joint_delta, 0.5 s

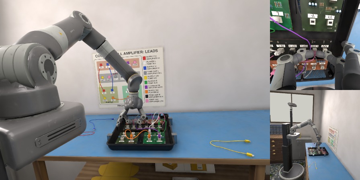R joints -28 59 -35 97 -113 -52 47, 617 44 54, -3 8 -100, -37 93 8, 4, tips 0 -15 159, 30 95 176, 0 12 161, -30 95 176. Torso joints 891. Base. Camera -128 -424 437, 85 50 -19, 49 -87 -8

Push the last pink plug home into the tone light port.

R503499499487496478515510t500495500i500529481m500506499r500530481
